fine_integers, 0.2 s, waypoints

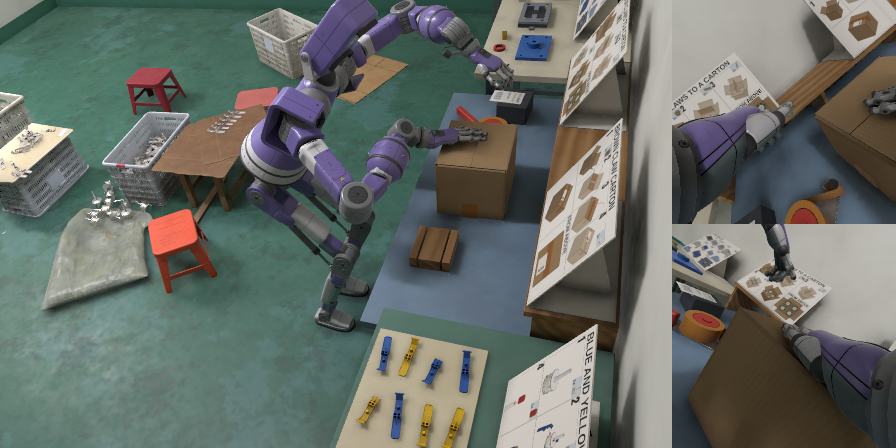R 521 7 145, 37 20 -91, 80 43 42, 29, tips 55 104 74, 27 143 97, 5 153 102, -17 145 98. L 592 220 256, 15 -4 -99, -97 20 -16, 0, tips 64 -95 80, 23 -80 105, 5 -84 111, -13 -78 105. Base. Camera 844 -1533 1326, -34 66 -67, 93 34 -14
52078,684,14526,14756,24605,5427,2907,5531,10411,7423,2687,14288,9699,483,15347,10162,-1746,14503,9784,59239,22047,25617,-19148,23617,-1958,0,6407,-9533,7962,2330,-8029,10496,486,-8419,11113,-1350,-7819,10537,0,0,0

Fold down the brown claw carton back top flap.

52034,602,14273,14816,24726,5244,2653,5546,10354,7435,2583,13994,10097,454,15113,10421,-1746,14303,9783,58620,22820,25913,-19954,22945,-1612,0,6406,-9530,7963,2328,-8000,10506,485,-8442,11125,-1348,-7821,10531,-2,-16,-1
